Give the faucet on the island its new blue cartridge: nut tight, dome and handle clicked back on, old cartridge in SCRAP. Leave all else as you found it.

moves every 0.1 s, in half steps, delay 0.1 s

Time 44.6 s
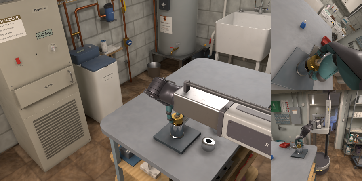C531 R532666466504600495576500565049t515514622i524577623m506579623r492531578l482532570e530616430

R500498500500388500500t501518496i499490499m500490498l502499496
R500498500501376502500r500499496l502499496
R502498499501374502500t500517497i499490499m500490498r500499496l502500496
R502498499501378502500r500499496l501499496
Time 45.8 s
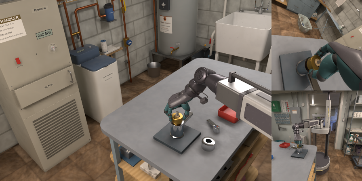C531 R532666465500600508401501485043t515518622i524576623m507577623r492528567l483531558e570615450

R502500503497376499500t500501500i500501500m500501500r500500502
R501500504497394499500t500499500
R501498504497422499500i500501500m500501500r500500501
R499498503497476499500t499499500i500501500m500501500
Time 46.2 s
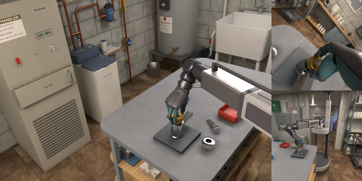C531 R532665465494600506436501423046t516516622i524578623m506578623r492528568l483531559e561615464

R499500503497532499500t499498500i500502500m500503500
R500500500497578499500t499496500i500504500m500504500
R502500499500606500500m500503500
R500498500500618500500t500499500i500503500r500501503l500499504
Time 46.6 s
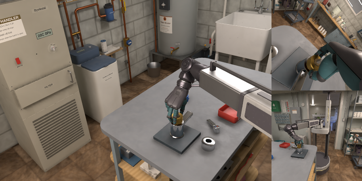C531 R532666466496600505427500431051t515514622i524580623m506580623r492528568l483531559e563616463

R500498500501622502500l499501505
R498500501501622502500l500500505
R498500501501622502500r499501503
R499498503503620501500i500499500r499501503l500501507
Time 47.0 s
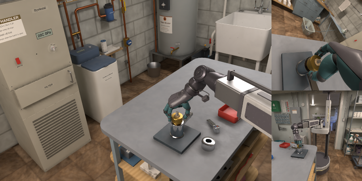C531 R532666465501600506400501510054t515513622i524583623m506582623r492529571l482531563e571615441

R498498501503616501500r499501503
R497498502503614501500r500501503
R497500502502614499500r500501503l500501503
R498498504502616499500t500504500i500497500m500496500
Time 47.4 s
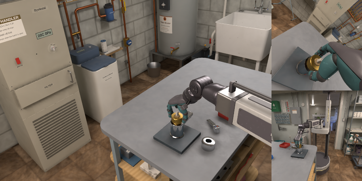C531 R532666465505600503441501581054t515513622i524582623m506582623r491531576l482531568e564615424

R498498504502620499500t500505500i500496500m500495500l500501502
R499498506502622499500i500496500
R499500506501622497500i500495500m500501500
R501500504501606497500t500498500i500501500m500501500
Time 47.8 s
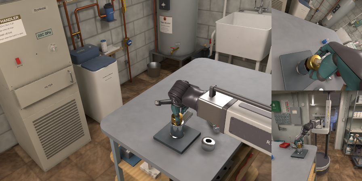C531 R532665465505600497521501598047t515517622i524579623m506579623r491531578l482532570e545615421

R501500504501584497500t501503499i500499500m500497499r500500498l501500500
R499500503501552497500t501511498i499495500m500492499r500499496l501499497
R499500503501524497500t502518496i499490499m500489498l502499496
R501500502499506498500r500499496
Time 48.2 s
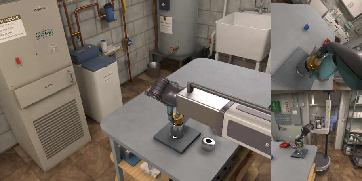C531 R532665466504600495573500568046t515517622i524578623m506578622r491531578l482532570e531615429

Rt502517496i499490499m499489498r500499496l502500496
Rr500499496l501499496
R501498502500482500500r500499496l501499496
R500498500500454500500r500499496l501499496
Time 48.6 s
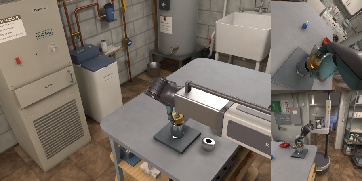C531 R532665466504600495575500567043t515518622i524576623m506577623r492530573l483531564e530615430

R500500500500422500500i499491499r500499496l501500496
R500500500500398500500r500499496
R500498500500384500500r500499496l500500498
R500496500501380502500r500499496l500500498
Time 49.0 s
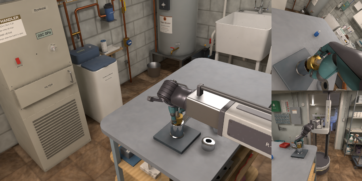C531 R532666466507600497534500594043t516518622i524577623m506577623r492529569l484530559e541615422

R500496500501382502500
R502494499501384502500
R503492501499384503500t500517496r500500497l500501500
R503492501499384503500
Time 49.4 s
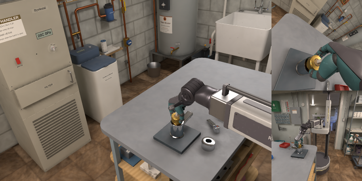C531 R532665465508600503452501588043t516518622i524577623m505577623r492528566l483530557e560615422

R503492501499384503500
R501492502499382503500
R502492503499380503500
R502498503497378502500
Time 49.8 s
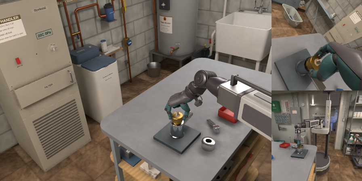C531 R532664465503600507403501523043t515518622i524577623m505577623r492528565l483531557e571614437

R501500504497378502500
R501500504497378499500
R499500503497390499500
R499500503497412499500
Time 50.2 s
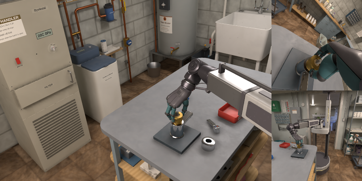C531 R532664466496600507419501441043t515518622i524576623m506577623r492528565l483531557e566614459

R501498502497442499500
R501494502497472499500
R501492502
R501492502
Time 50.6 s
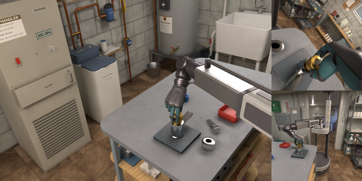C531 R532663466493600503454500411043t515518622i524576623m506577623r492528565l483531557e557614468

hold
R498498501t500517496m501489497r500501498
hold
hold
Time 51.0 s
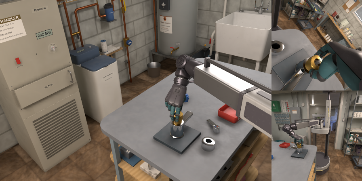C531 R532663466493600503454500411043t515518622i524576623m506577623r492528564l483531557e557613469

R501498502
hold
hold
hold
R500482500
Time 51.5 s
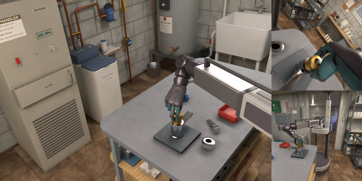C531 R532662466493600503454500411043t514518622i524576623m507577623r492529564l483531557e557613469

R501464502
R501446502
R503442505501500502500
R511456519506502508500
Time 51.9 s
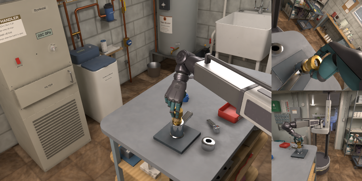C531 R533656466494600503454500411043t514518622i524576623m507577623r492529564l483531557e557608469

R520480537510504515500
R532504563513514520500
R541522583514524522500
R546540594515532519500
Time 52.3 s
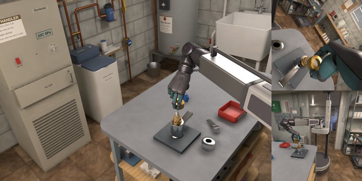C531 R536651473485598510450501414043t514518622i524576623m507577623r492529564l483531557e565603472

R547554596514538514500t502517496
R545568593507540507500
R540576589501540502500
R533586579491540494500
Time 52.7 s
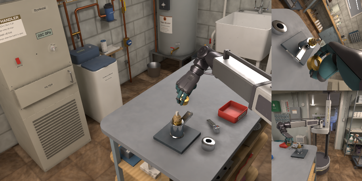C531 R545661493479595522430501429043t514518622i524576623m507577623r492529564l483531557e580613480

R528596568483538489500
R519600550478532486500
R509594535476522485500
R505570518481512489500
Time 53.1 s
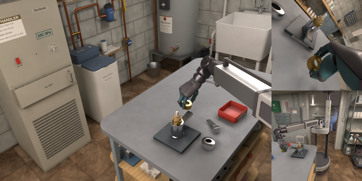C531 R552683507492599514413500451043t514518622i524576623m507577623r492529564l483531557e584633495

R501546509488506493500t502513498i499494500m500492498
R500524500t501504500i500498500m500497500r500500499
R499508498499500498500t500499500i500501500m500501500r500499500l500500499
Rr499500500l500500499
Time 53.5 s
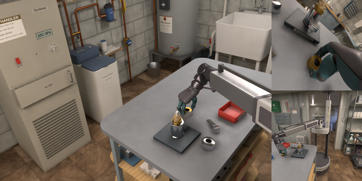C531 R552691509496600507411500455044t515517622i524576623m507577623r492529564l483531557e583638498

Ri500501500m500501500r500501500l500500501
Rt500499500i500501500m500501500r500501500l500500501
Rt500497500i500503500m500503500
Rt500496500i500504500m500505500
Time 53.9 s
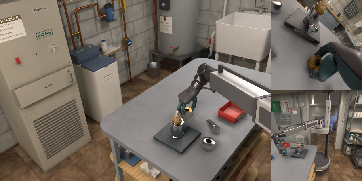C531 R552691509497600507411500455048t515516622i524578623m507579623r492529564l482531557e583638497

Rm500504500r500500501l500500502
R501498502t500499500m500502500r500499505
R501484502t500497500i500505500m500504500r499501510l500500506
R499468498t500501500i499500500m500498500r499503512l500501513
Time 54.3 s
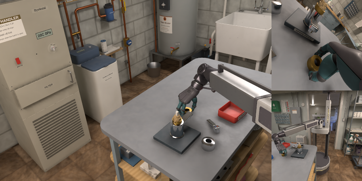C531 R552691509497600507411500455055t515512622i524582623m507583623r493528567l482531558e583638497

R494450492504502502500i499501500m500498500r499503509
R491438479508504504500t501507500i499496500m500495499r500501503l500501507
R482430455513514508500t501500500i500501500m500499500r500500501l500501503
R471430431518524512500t500502500i500498500m500498500
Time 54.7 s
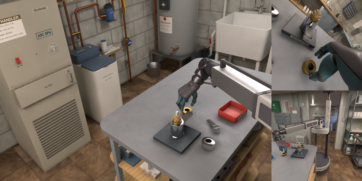C531 R551680506495599511410500457051t515515622i523582623m507581623r492531578l482532570e584630494

R462434415516530513500t500501500i500501500m500498500l500501501
R461440408508532512500t501509499i500496500m500494499r500499497l501500498
R456442409494534506500t500501500i501500500m499500500r499500500l500500501
R455446410483534499500t500498500i500502500m500501500l500500501
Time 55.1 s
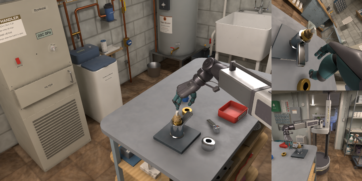C531 R543666488490597521403495477045t516519622i523581623m507577622r492531577l482532569e583619467

R455452415472530494500t500503500i500499500m500499500r500500499l501500500
R460458421469526489500t500497500i500501500m500501500r500501500l501501501
R468466437477516491500t500498500i500498500m500501500
R477478458487508494500i500498499
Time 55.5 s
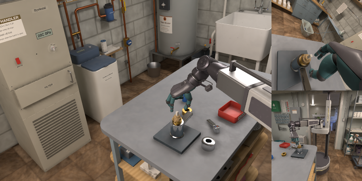C531 R534656469499600503400499500048t515517622i524581623m506578623r491532578l482532570e573608449

R488490479i500498500l500500501
Rr500499500
hold
hold
Rr500500499
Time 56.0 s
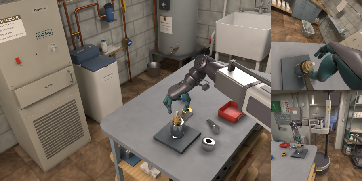C531 R532655466500600501400500501049t515515622i524579623m506579623r491531579l482532571e571607447

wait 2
R500512500498500501500
R500526500t500501500i500501500m500499500
R499538503t500505500i500498500m500495500
R499540503t500508500i500494500m500492500
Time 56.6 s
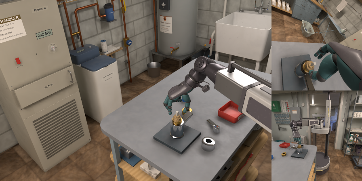C531 R532657466500600500400500501049t515515622i524580623m506579623r491532578l482532571e571609447

R501534502t500511500i500491500m500489500
R500526500i500491500m500489500
R500516500t500507500i500492500m500490500
R500510500t500497500i500492500m500501500
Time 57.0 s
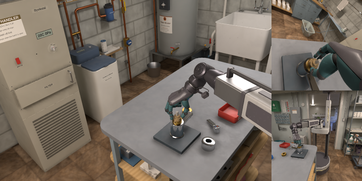C531 R532664466499600500400499501031t515524622i524572623m506569623r491532578l482532571e571615447

Rt500500499i500495499m500499499
R501504502t501514496i499492498m500491497r500499498l501500498
Rt503529490i498486496m499484494r500499496l502499496
Rt505537484i497480494m499479492
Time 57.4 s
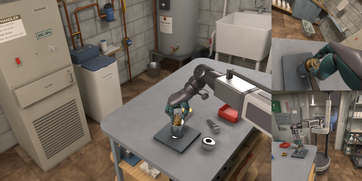C531 R532665466499600500400499501030t515523622i524568624m506568623r491531578l482532570e571616447

Rr500499496l502499496
Rt505536484r500499496l502499496
Ri497480494m499480491r500499496
Rr500499496l501499496
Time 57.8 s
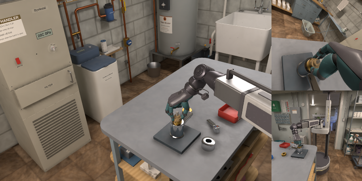C531 R532665466499600500400499501027t515526622i524567623m506567623r491530574l483531565e571616447

Rr500499496l501500496
hold
R499500503r500499496l500500498
R499494503
R501490504m501480492r500499496l500500498
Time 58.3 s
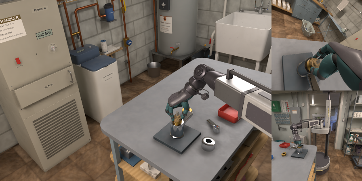C531 R532665465499600500400499501026t515526622i524567623m505567623r492529570l484530560e571616447

R501484502
R501478502r500500496l500501499
R500476500
R500482500
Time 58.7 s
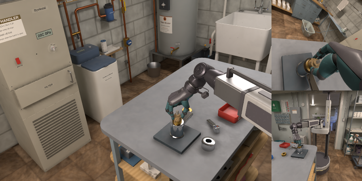C531 R532663466499600500400499501027t515525622i524567623m507567623r492528566l483530557e571614447

hold
Rt503529488i498484496m498484493r500500497l501500500
Rt502526490i498486496m498485494
R501500502
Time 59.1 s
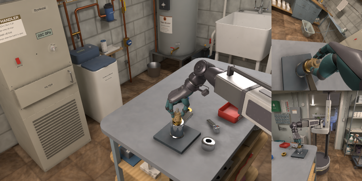C531 R532661466499600500400499501027t515525622i524567623m507567623r492528565l483531557e571612447

Rr500501498
hold
hold
R501484502t502522492i498487497m501487495
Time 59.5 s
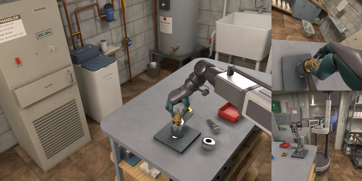C531 R532661466499600500400499501027t515525622i524567623m505567623r492529564l483531556e571612447

R505472504t501519494i498489498m501489496
R518472509503500501500t501517494i498490498m500490496
R537482516509500503500t501516495i498491498m499491497
R567494528522500507500
